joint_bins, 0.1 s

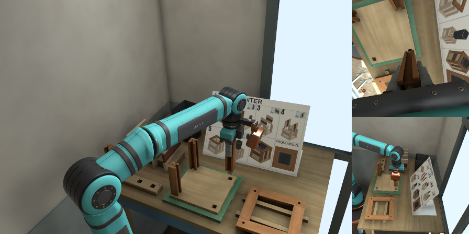R joints 3 -11 105 0 86 71, 541 -22 178, 0 0 -100, 96 28 0, 32. Camera -233 -598 958, 56 63 -54, 71 -70 -8

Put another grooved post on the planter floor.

128 128 129 128 127 128 0
